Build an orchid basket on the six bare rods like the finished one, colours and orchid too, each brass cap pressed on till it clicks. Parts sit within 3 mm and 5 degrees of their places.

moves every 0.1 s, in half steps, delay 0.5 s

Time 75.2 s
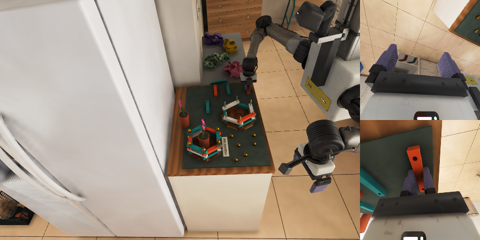C546 R573755558500600500600500494017e610687628 L573676350500600500485500599094e654639344

R497448488500492500500
R491430473500482500500
R480422446500466500500
R472426420500450500500
R466434403500438500500
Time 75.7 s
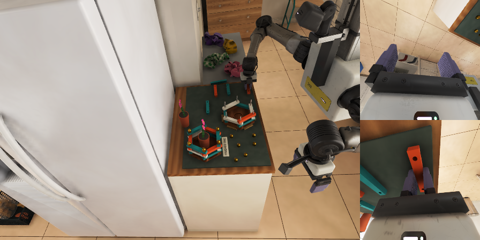C546 R573753558500600500600500494017e611687628 L573676350500600500485500599094e654639344

R465440395500434500500e391434421
R465446395500432500500e401436412
R465450397500434500500e413444410
R468462407500440500500e427460415
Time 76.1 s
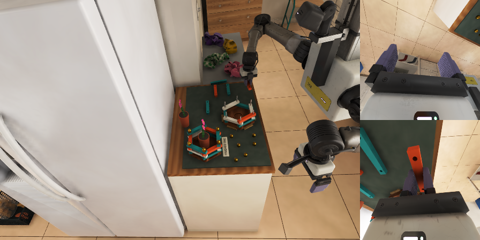C546 R569738548500600500599500517017e600680623 L573676350500600500485500599094e654639344

R473476416500446500500e440474424
R479498436498458500500e456490440
R485516453498470500500
R492526477
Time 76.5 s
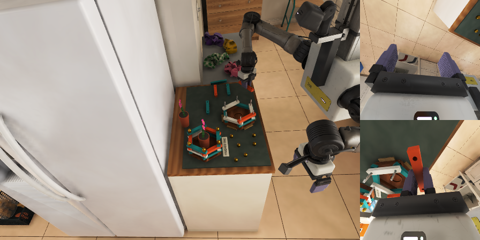C546 R563727529500600500583500556017e583670610 L573676350500600500485500599094e654639344

R497524492500496500500
R500516502
R500510502
hold
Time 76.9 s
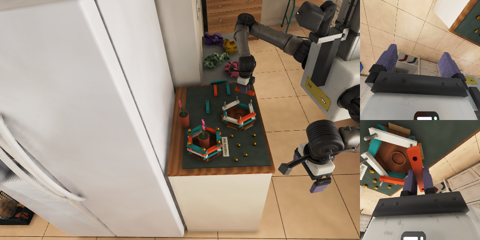C546 R557724512500600500556500583017e569664592 L573676350500600500485500599094e654639344

hold
hold
R500508500
R500516498
